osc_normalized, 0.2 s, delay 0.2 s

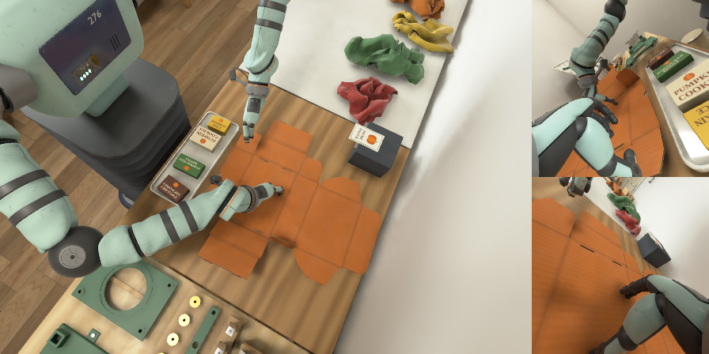R 517 -20 13, 2 2 -100, 54 84 3, 81, tips 13 -11 102, 18 88 105, 3 90 105. L 391 120 55, 8 -21 -97, -37 90 -22, 28, tips 13 -11 91, 13 -68 91, 5 -37 62. Base. Camera 608 -256 780, -14 36 -92, 87 48 6

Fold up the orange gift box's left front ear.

[0.000, 0.000, 0.000, 0.000, 0.000, 0.000, -0.79, 0.000, 0.000, 0.000, 0.000, 0.000, 0.000, 0.000, 0.000, 0.000, 0.009, 0.008, -0.121, 0.008, 0.000, 0.013, 0.30, 0.000, 0.000, 0.000, 0.000, 0.000, 0.000, 0.000, 0.000, 0.000, 0.000, 0.000, 0.000]
